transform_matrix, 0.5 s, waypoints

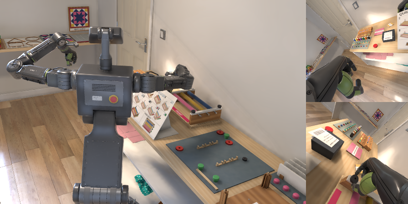R 622 -393 932, 0 0 -100, 88 48 0, 16, tips 13 24 125, 16 66 125, 6 44 72, -10 41 64, -21 40 58. L 400 267 1168, 0 -1 -100, -96 27 0, 16, tips 17 -26 107, 17 -69 108, 6 -44 74, -10 -40 66, -22 -39 60. Base. Camera -1486 -201 1857, 90 -3 -44, -1 -100 6
right matrix: -0.480 0.877 -0.005 0.622 0.877 0.480 0.005 -0.393 0.006 -0.002 -1.000 0.932; gripper: 0.016; thumb: 0.013 0.024 0.125; index: 0.016 0.066 0.125; middle: 0.006 0.044 0.072; ring: -0.010 0.041 0.064; little: -0.021 0.040 0.058
left matrix: -0.270 -0.963 -0.002 0.400 -0.963 0.270 -0.008 0.267 0.008 0.000 -1.000 1.168; gripper: 0.016; thumb: 0.017 -0.026 0.107; index: 0.017 -0.069 0.108; middle: 0.006 -0.044 0.074; ring: -0.010 -0.040 0.066; little: -0.022 -0.039 0.060
base: 0.000 0.000 0.000

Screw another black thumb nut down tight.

right matrix: -0.480 0.877 -0.005 0.622 0.877 0.480 0.004 -0.392 0.006 -0.003 -1.000 0.932; gripper: 0.007; thumb: -0.004 0.031 0.125; index: 0.032 0.059 0.125
left matrix: -0.270 -0.963 -0.002 0.400 -0.963 0.270 -0.008 0.268 0.008 0.000 -1.000 1.168; little: -0.021 -0.039 0.059
